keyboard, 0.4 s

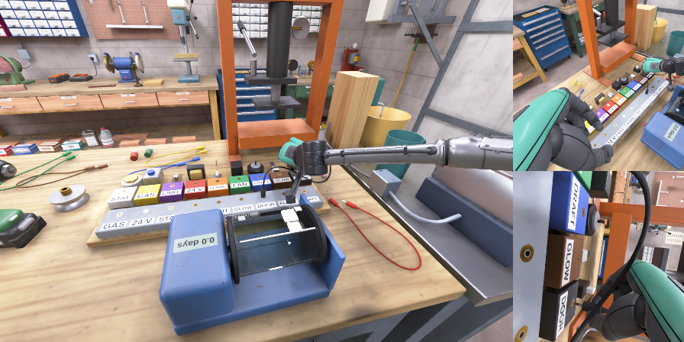R 138 334 548, 51 60 61, -75 -4 67, 2, tips 15 35 124, 16 59 125, 7 45 63, -10 43 56, -22 42 51. L -348 14 227, 46 88 -12, -25 0 -97, 11, tips 15 -28 124, 15 -65 126, 7 -43 74, -10 -40 66, -22 -39 60. Base. Head -3 27. Camera 416, 0 55 83, 100 -1 0

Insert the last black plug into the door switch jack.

R> f2 x2 thumb 3 16 -8 index 3 -16 -8 middle 0 0 1 L> x1
